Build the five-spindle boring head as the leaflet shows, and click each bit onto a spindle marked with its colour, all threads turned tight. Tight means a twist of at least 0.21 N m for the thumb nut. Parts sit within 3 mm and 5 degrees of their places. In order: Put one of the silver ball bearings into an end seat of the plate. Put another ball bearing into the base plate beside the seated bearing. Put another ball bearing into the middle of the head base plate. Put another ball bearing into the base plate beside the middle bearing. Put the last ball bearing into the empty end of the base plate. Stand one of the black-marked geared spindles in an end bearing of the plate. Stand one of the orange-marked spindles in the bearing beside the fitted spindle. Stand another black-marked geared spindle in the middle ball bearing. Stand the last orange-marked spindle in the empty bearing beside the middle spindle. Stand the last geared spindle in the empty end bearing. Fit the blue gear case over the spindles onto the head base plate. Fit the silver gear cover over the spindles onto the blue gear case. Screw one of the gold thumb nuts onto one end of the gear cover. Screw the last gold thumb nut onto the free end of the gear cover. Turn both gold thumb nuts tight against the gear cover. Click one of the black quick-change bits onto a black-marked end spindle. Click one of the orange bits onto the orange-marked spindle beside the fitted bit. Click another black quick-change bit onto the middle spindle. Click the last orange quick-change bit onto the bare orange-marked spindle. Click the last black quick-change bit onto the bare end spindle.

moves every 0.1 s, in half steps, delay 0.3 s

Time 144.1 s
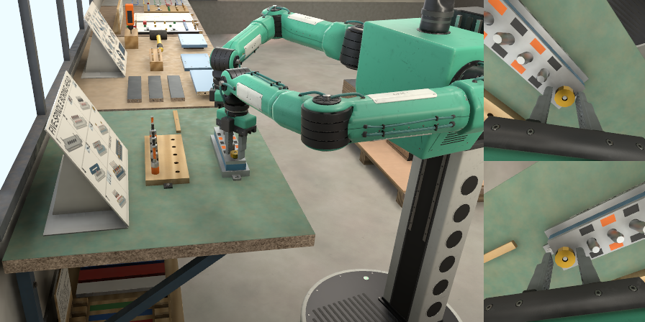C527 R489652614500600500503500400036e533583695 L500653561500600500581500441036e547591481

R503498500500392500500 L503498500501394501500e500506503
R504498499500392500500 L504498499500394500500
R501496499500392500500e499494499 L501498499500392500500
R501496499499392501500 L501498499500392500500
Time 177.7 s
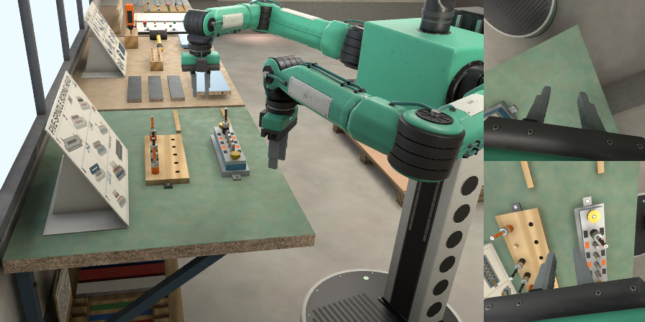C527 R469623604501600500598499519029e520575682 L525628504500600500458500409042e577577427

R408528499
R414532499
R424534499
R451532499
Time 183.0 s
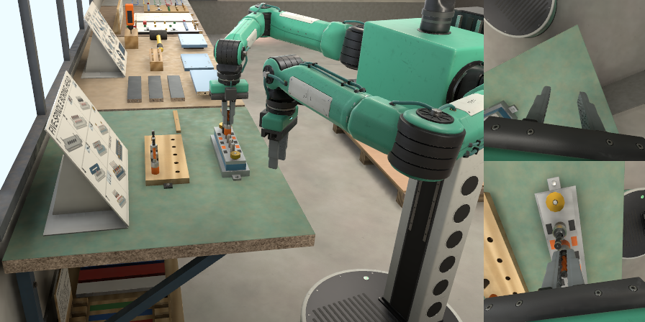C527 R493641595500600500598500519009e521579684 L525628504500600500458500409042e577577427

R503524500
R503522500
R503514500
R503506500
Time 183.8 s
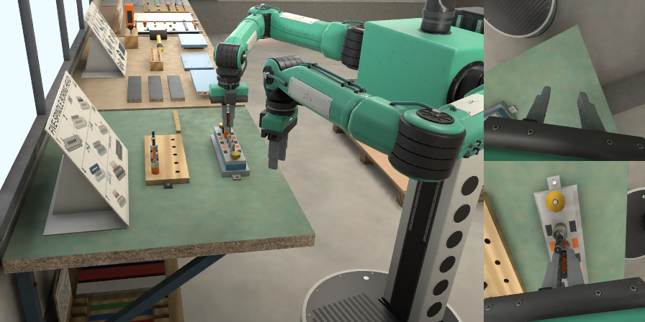C527 R493643595500600500598500519009e520581683 L525628504500600500458500409042e577577427

hold
R504492499500500500514
hold
hold
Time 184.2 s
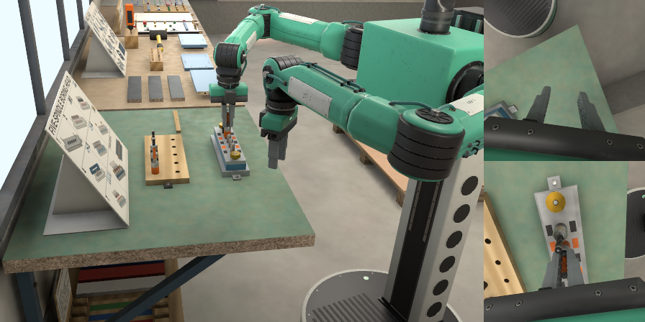C527 R493643595500600500598500519009e521580684 L525628504500600500458500409042e577577427

L501500499
R501496499
R501480499e497490497
R501458499e499484499
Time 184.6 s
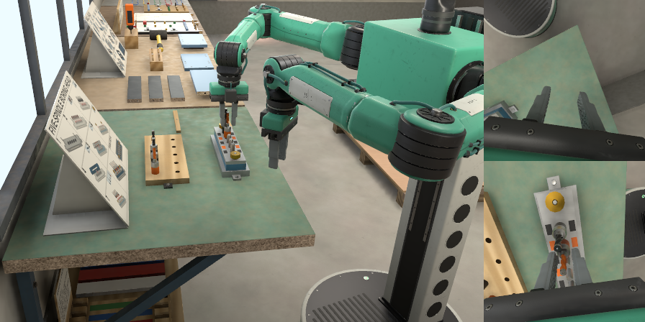C527 R493642595500600500598500519023e521580684 L525628504500600500458500409042e578577427

R501430499e497478494
R493412495
R470422487
R443448478501500499504
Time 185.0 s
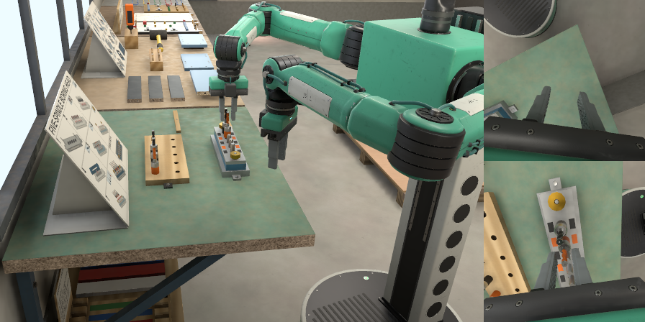C527 R493636595500600500598500519023e521578684 L525628504500600500458500409042e577577427

R420478470
R406502464
R400518463e457494439
R401524465500502503503e457496434
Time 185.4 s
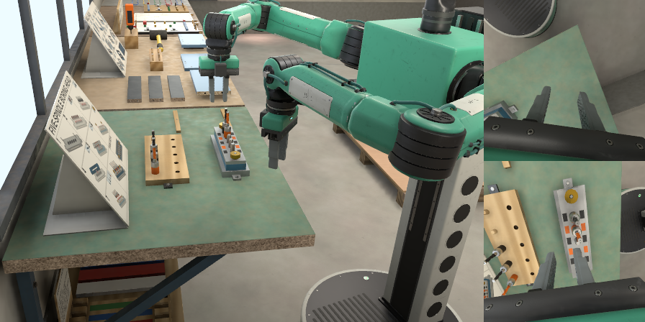C527 R481622591501600500598499519027e515573677 L525628504500600500458500409042e577577427

R404526465e460502434
R404530465
R404534465
R413538468
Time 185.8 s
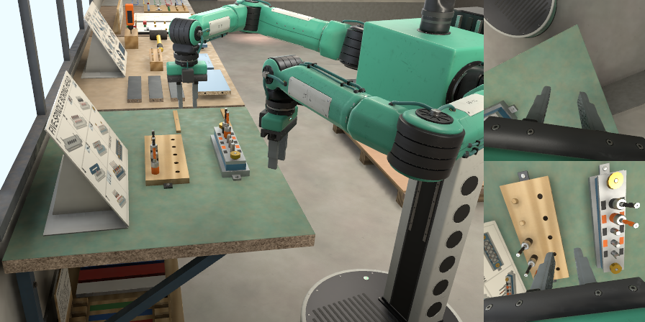C527 R459627583501600500598499518030e506573663 L525628504500600500458500409042e577577427

R443536478
R474532489
R493518498
R500504500
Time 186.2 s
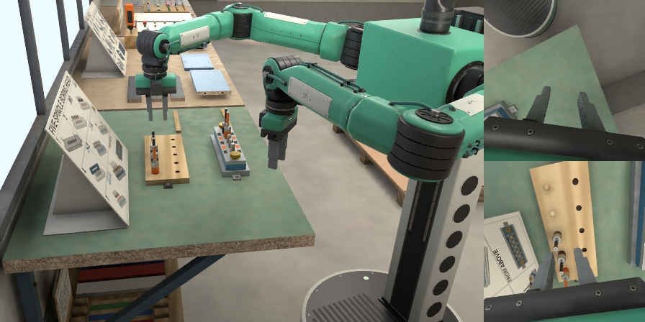C527 R441633577501600500598499518030e500575651 L525628504500600500458500409042e577577427

hold
hold
hold
hold
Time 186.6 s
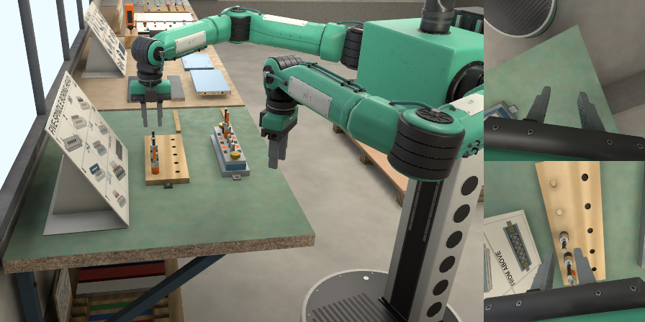C527 R439637577500600500598500518030e498577648 L525628504500600500458500409042e577577427

R503514500
R503532500
R503550500
R503558500
R503548500
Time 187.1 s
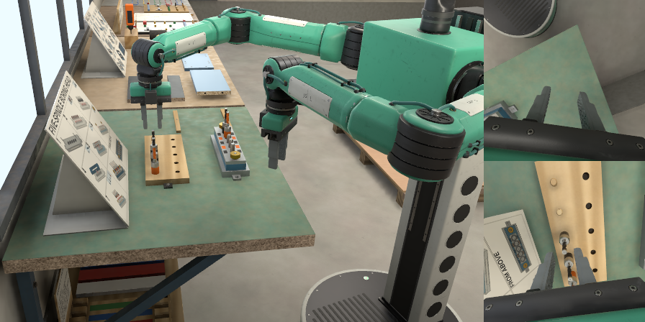C527 R439640577500600500598500518030e498577648 L525628504500600500458500409042e577577427

R503530500
R504512499e499502493
R504502499e496496490
hold
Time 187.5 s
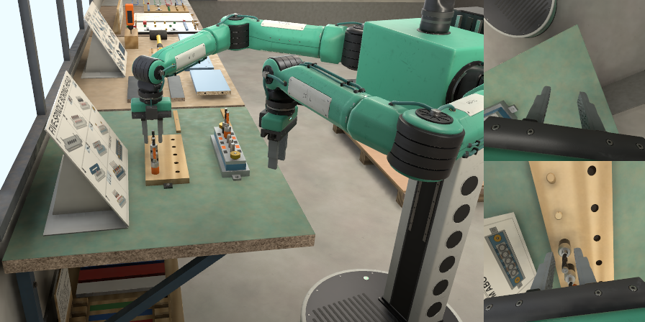C527 R439651577500600500598500518030e498582648 L525628504500600500458500409042e577577427

R503496500500498500470
R503496500
hold
hold
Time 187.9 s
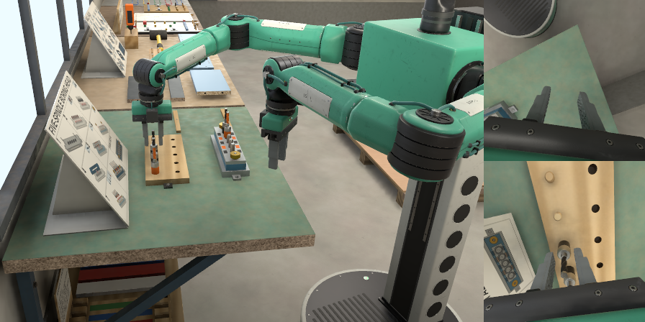C527 R439652577500600500598500519028e498582647 L525628504500600500458500409042e577577427

R503496500
R503482500
R506466500
R527454503
R549448507
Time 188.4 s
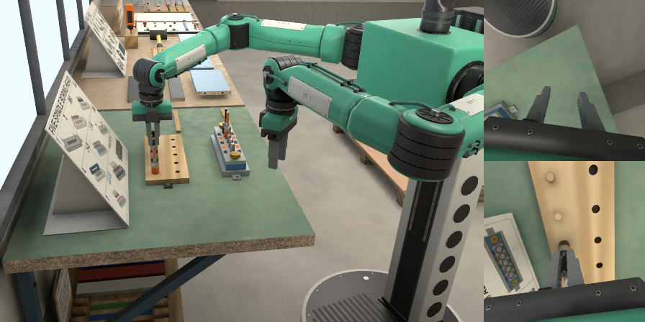C527 R439652577500600500598500519009e498582647 L525628504500600500458500409042e577577427

R571448514
R588452518
R597460518
R598464517
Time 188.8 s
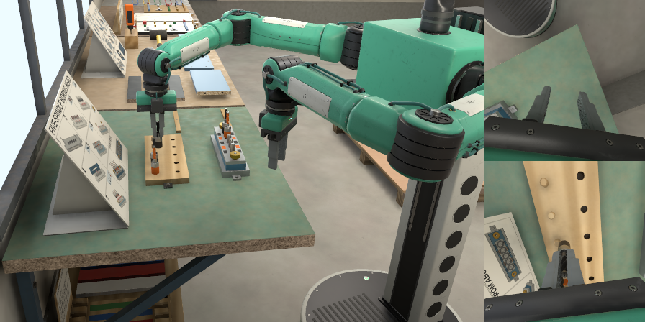C527 R444644578500600500598500519009e500579652 L525628504500600500458500409042e577577427

R598466517e527488545
R598466517e527488543
R600468518e526492538
R597472518e525494534
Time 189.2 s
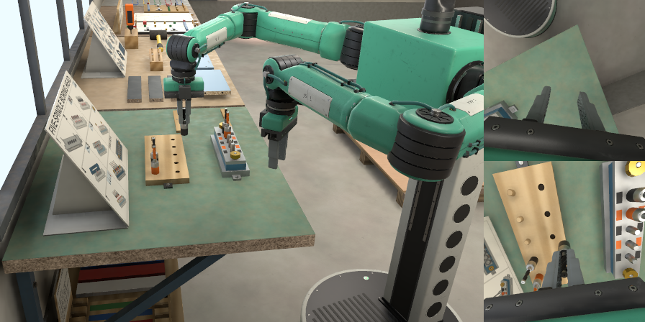C527 R464635582499600500598501519009e506576665 L525628504500600500458500409042e577577427

R587482516
R570494512
R541510507
R517522501
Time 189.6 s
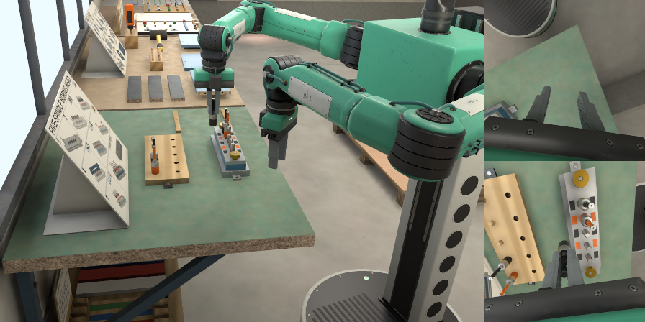C527 R485628586499600500598501519009e513574674 L525628504500600500458500409042e577577427

R504518499
hold
hold
R504496499
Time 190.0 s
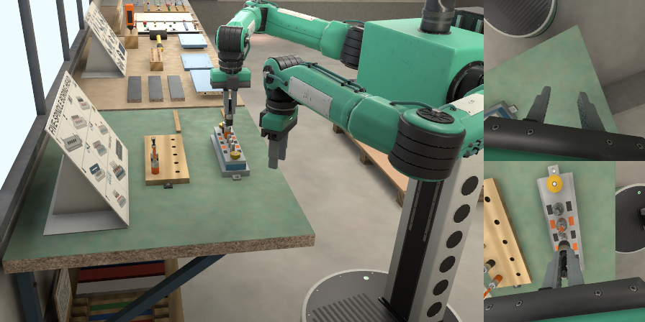C527 R495630588500600500598500519009e516575678 L525628504500600500458500409042e577577427

R504498499
R503512500
R503526500
R501526499
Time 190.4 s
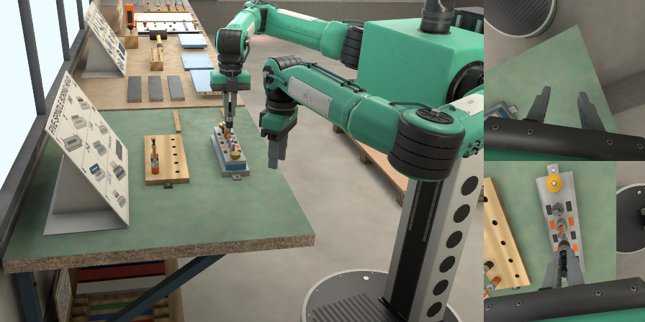C527 R495631588500600500598500519009e516576678 L525628504500600500458500409042e577577427

R503522497
R504524499
R503528500
R503526500
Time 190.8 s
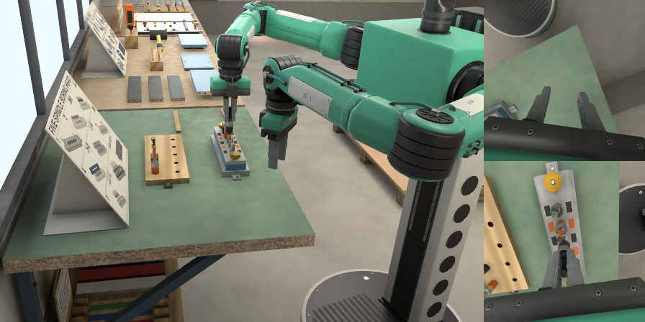C527 R495636588500600500598500519009e515577678 L525628504500600500458500409042e577577427

R503524500
R504522499
R503524500
R503524500
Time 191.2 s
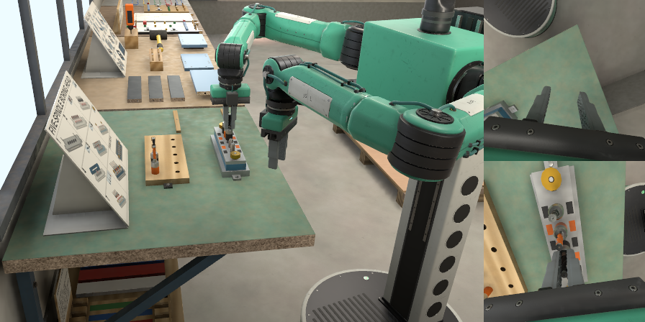C527 R495642588500600500598500519009e515579678 L525628504500600500458500409042e577577427

R503522500
R503514500e497498497
R503506500
R503498500
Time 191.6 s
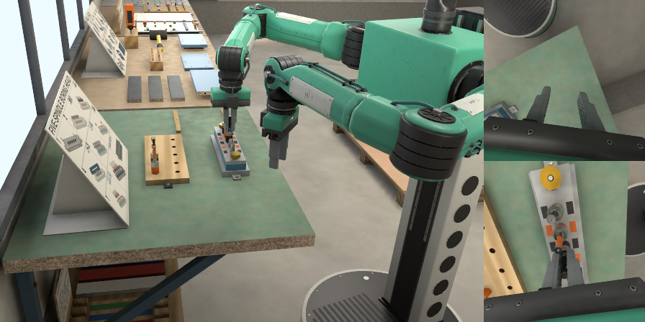C527 R495643587499600500598501519009e515580677 L526628504500600500458500409042e577577427

R503492500
R503490500
hold
hold
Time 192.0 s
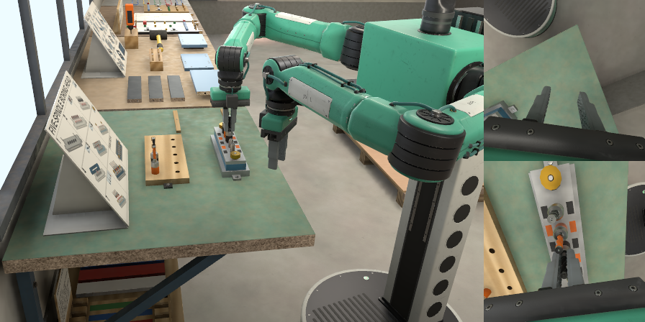C527 R494643587500600500598500519009e515579677 L525629504500600500458500409042e577577427

hold
R504492499500500500514
hold
hold
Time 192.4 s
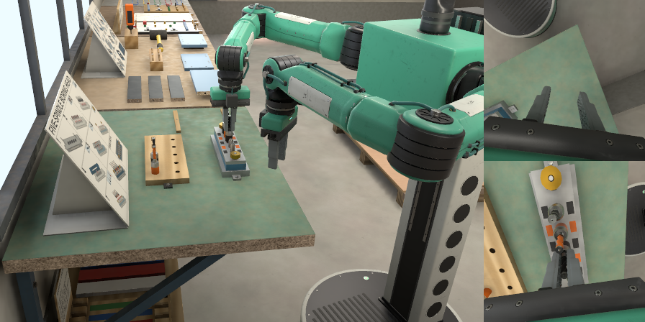C527 R494643588500600500598500519009e515579678 L525628504500600500458500409042e577577427

hold
R501496499
R503482500
R503462500
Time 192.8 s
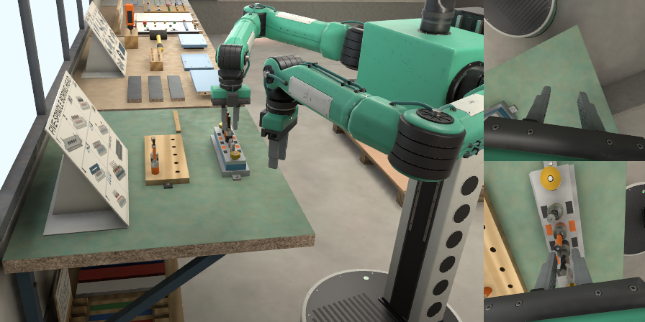C527 R495642588500600500598500519023e515579678 L525628504500600500458500409042e577577427

R501434499
R497416494
R481422482
R461438468501500499503e472468460
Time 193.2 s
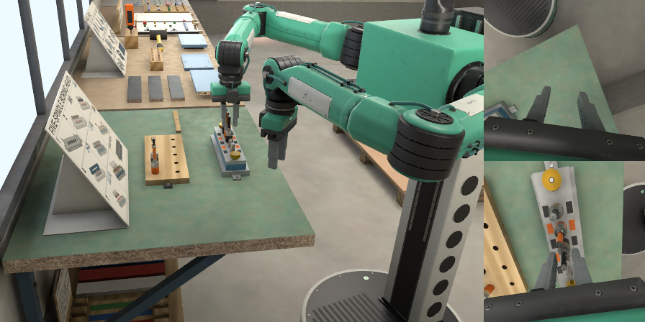C527 R495637588500600500598500519023e516577678 L525628504500600500458500409042e577577427

R440466451
R427490439
R421506436
R420514437500500503503
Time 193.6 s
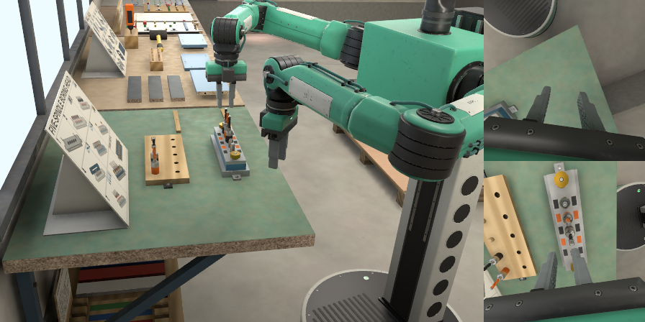C527 R490622584501600500598499519026e513572674 L525628504500600500458500409042e577577427

R421518436e463500423
R421520436e465500416
R423522438
R424528439
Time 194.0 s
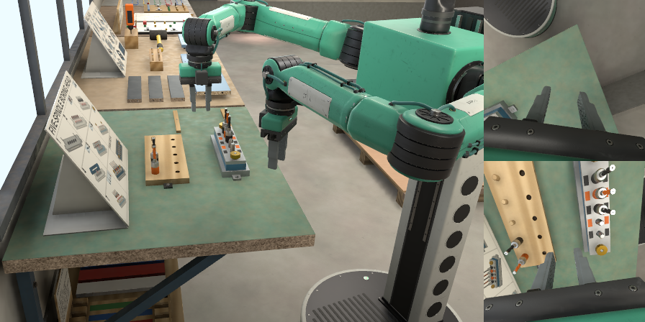C527 R472622571501600500598499519029e503571658 L525628504500600500458500409042e577577427

R427534442
R436540450
R459540469
R484536488
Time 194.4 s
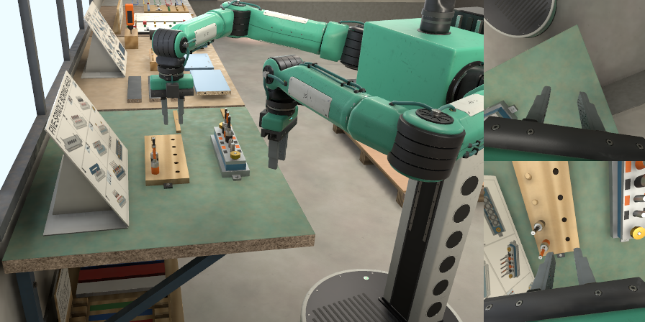C527 R454628557501600500598499519029e496572640 L525628504500600500458500409042e577577427

R496520498
hold
R503500500
hold
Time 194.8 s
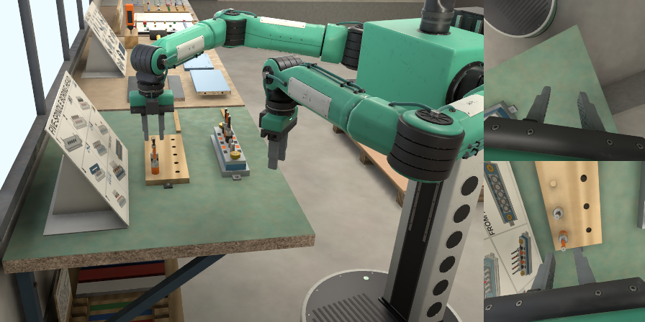C527 R444636550501600500598499519029e494576629 L525628503500600500458500409042e577577427

hold
hold
R503514500
R503532500
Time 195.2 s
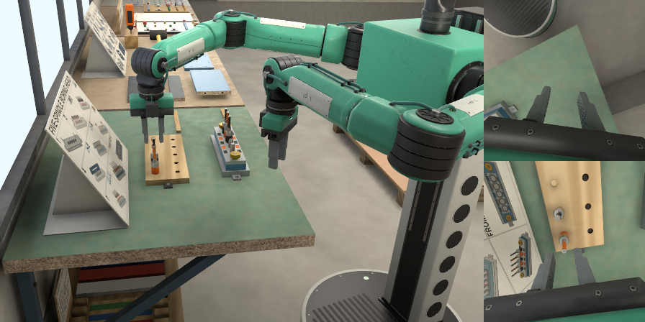C527 R444637550500600500598500519029e494577629 L525628504500600500458500409042e577577427

R503550500
R501558499
R503548500
R503528500
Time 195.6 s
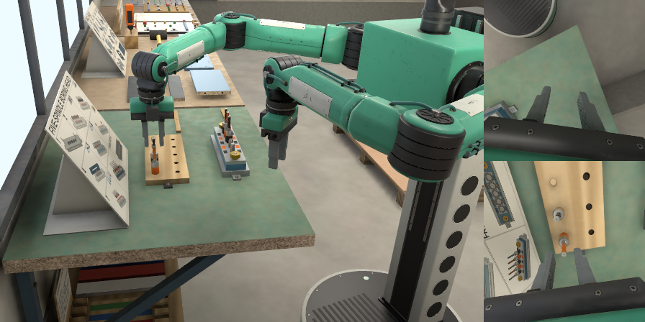C527 R444641550500600500598500519029e493578628 L525628504500600500458500409042e577577427

R503512500
hold
hold
R503498500500500500471
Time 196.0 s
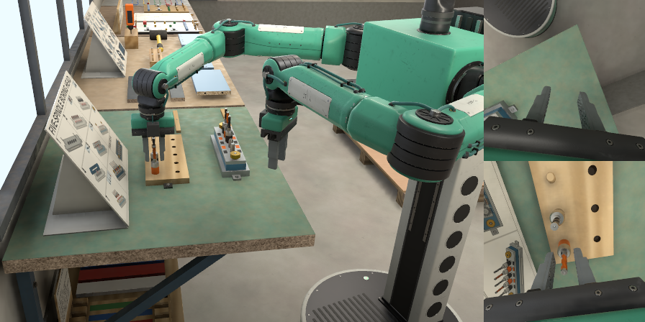C527 R444651550500600500598500519029e493583628 L525628504500600500458500409042e577577427

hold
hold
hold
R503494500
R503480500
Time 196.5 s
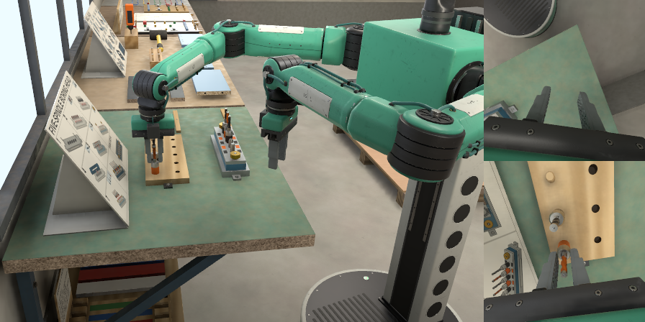C527 R444652550500600500598500519009e493584628 L525628504500600500458500409042e577577427

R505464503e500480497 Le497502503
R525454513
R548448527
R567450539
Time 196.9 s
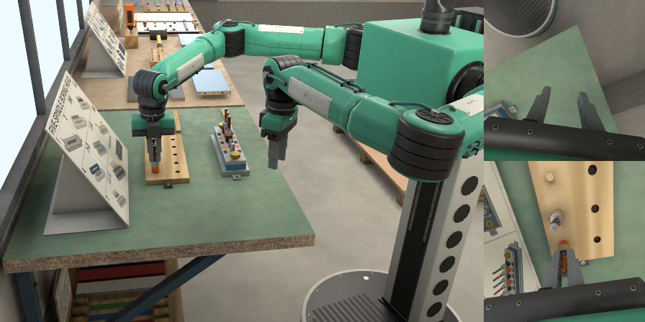C527 R444651550500600500598500519009e493583628 L525628504500600500458500409042e577577427

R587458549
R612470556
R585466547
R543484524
